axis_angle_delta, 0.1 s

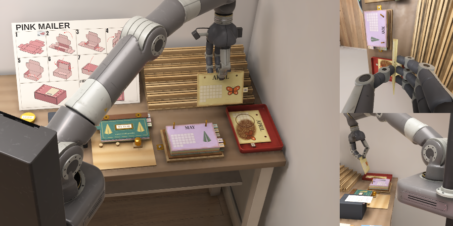R 727 -216 187, -21 -15 -97, 81 53 -26, 0, tips 0 -16 175, 30 7 178, 0 7 178, -30 7 178. Base. Camera -728 -589 1363, 69 26 -68, 40 -91 6

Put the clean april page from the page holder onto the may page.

position: -5.7 1.7 -0.4; rotation: -0.55 0.84 -0.03 16.0; thumb: 0.0 0.7 -0.3; index: 0.0 -0.2 -0.1; middle: 0.0 -0.2 -0.1; ring: 0.0 -0.3 -0.2
base: 0.0 0.0 0.0
